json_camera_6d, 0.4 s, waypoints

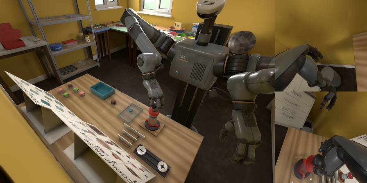R 90 64 677, -2 77 64, 37 60 -71, 46, tips 17 16 124, 26 78 124, 6 78 124, -13 40 67. L 316 193 453, -7 83 56, 1 -56 83, 69, tips 17 -4 124, 27 -89 125, 6 -89 125, -13 -40 67. Base. Camera 647, 2 -79 -62
{"right": {"position": [0.090, 0.064, 0.677], "rotation": [0.930, -0.221, 0.296, 0.368, 0.604, -0.707], "gripper": 0.046, "thumb": [0.017, 0.016, 0.124], "index": [0.026, 0.078, 0.124], "middle": [0.006, 0.078, 0.124], "ring": [-0.013, 0.040, 0.067]}, "left": {"position": [0.316, 0.193, 0.453], "rotation": [-0.997, -0.063, -0.033, 0.007, -0.558, 0.830], "gripper": 0.069, "thumb": [0.017, -0.004, 0.124], "index": [0.027, -0.089, 0.125], "middle": [0.006, -0.089, 0.125], "ring": [-0.013, -0.040, 0.067]}, "base": [0.000, 0.000, 0.000]}

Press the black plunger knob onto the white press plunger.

{"right": {"position": [0.090, 0.063, 0.680], "rotation": [0.930, -0.220, 0.295, 0.368, 0.604, -0.707], "gripper": 0.015, "thumb": [0.017, 0.026, 0.124], "index": [0.026, 0.068, 0.124], "middle": [0.006, 0.068, 0.124], "ring": [-0.013, 0.041, 0.067]}, "left": {"position": [0.316, 0.193, 0.453], "rotation": [-0.997, -0.063, -0.033, 0.007, -0.558, 0.830], "gripper": 0.069, "thumb": [0.017, -0.003, 0.124], "index": [0.028, -0.090, 0.125], "middle": [0.006, -0.090, 0.125], "ring": [-0.013, -0.040, 0.066]}, "base": [0.000, 0.000, 0.000]}
